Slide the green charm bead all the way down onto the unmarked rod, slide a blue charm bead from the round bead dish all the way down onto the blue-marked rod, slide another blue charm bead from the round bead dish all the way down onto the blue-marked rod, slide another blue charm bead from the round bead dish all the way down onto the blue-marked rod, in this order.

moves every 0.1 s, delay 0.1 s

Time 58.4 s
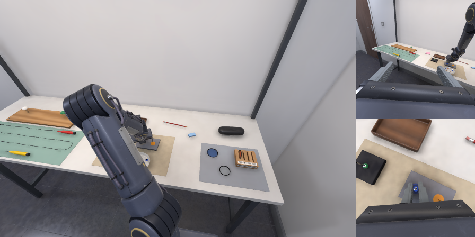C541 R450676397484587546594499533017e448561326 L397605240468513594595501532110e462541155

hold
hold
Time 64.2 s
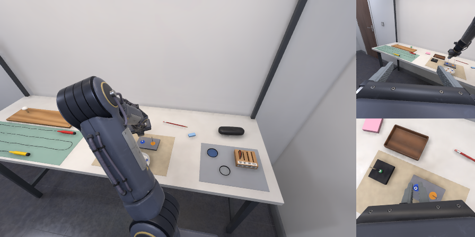C541 R449659397483587545594501534013e455551317 L397605240468513594595501532110e462541155

R501500499
R501502499
R501503499
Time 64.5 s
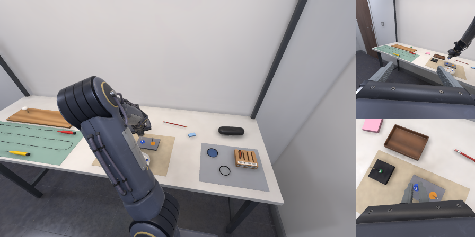C541 R450659397483587545594501534013e455551317 L397605240468513594595501532110e462541155

R501503499
R502504499
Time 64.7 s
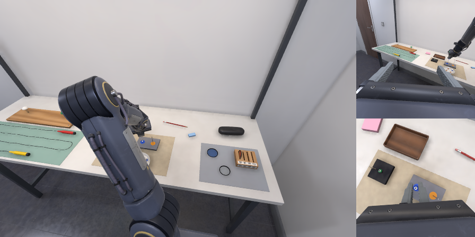C541 R449660397483587545594501534013e456551317 L397605240468513594595501532110e462541155

R501504499
hold
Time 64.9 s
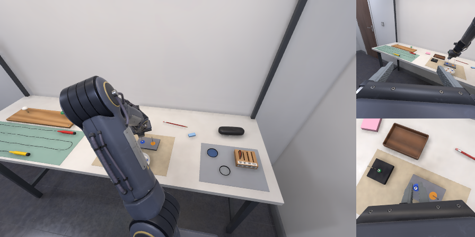C541 R450661397483587545594501534013e456551318 L397605240468513594595501532110e462541155

R501500500
hold
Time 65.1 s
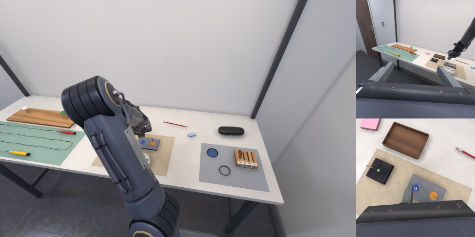C541 R450662397483587545594501534013e456552319 L397605240468513594595501532110e462541155

hold
R501501499
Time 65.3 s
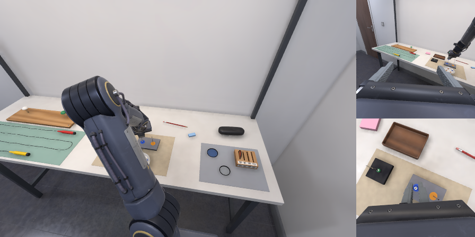C541 R450662397483587545594501534013e456552319 L397605240468513594595501532110e462541155

R501508499
R501516499
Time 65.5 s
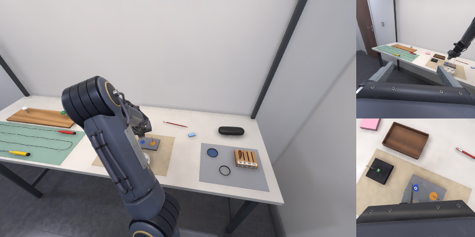C541 R450662397483587545594501534013e456552319 L397605240468513594595501532110e462541155

R501520500
R502519500
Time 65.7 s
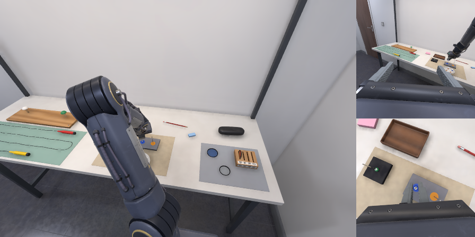C541 R450666397483588545594501534013e457553322 L397605240468513594595501532110e462541155

R501515499
R501511499500500500510
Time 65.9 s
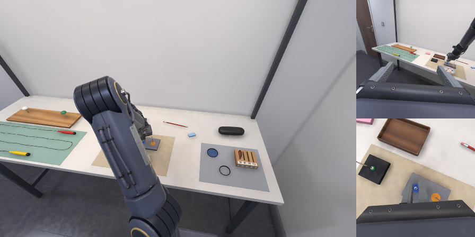C541 R450670397483587545594501534013e458555325 L397605240468513594595501532110e462541155

R501505499500500499509
hold
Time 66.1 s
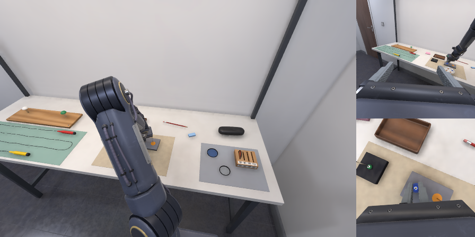C541 R450673397483588545594501534013e458556328 L397605240468513594595501532110e462541155

hold
hold
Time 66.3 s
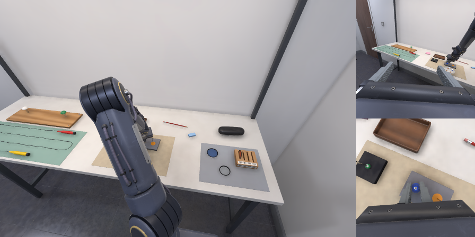C541 R450673397484588545594500534023e458556328 L397605240468513594595501532110e462541155

hold
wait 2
R500484500501500501497
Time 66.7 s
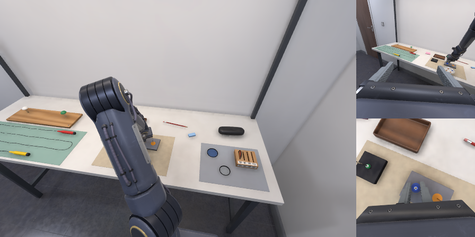C541 R450673397484588545594500534022e458556328 L397605240468513594595501532110e462541155

R501468499
R502461494500500500500
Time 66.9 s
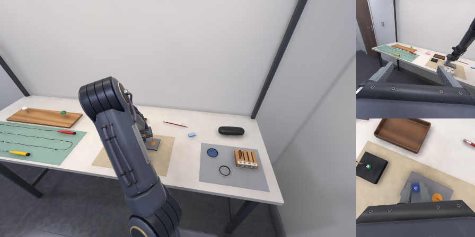C542 R450671397483587546594500534019e459555326 L397605240468513594595501532110e462541155

R504462490500497500500
R505473485499484500500
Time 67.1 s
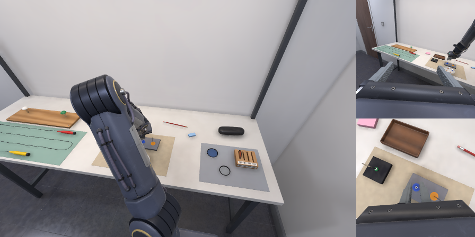C541 R450663396483587546594500534019e458551319 L397605240468513594595501532110e462541155

R507488479499469499500
R509498471499458498500
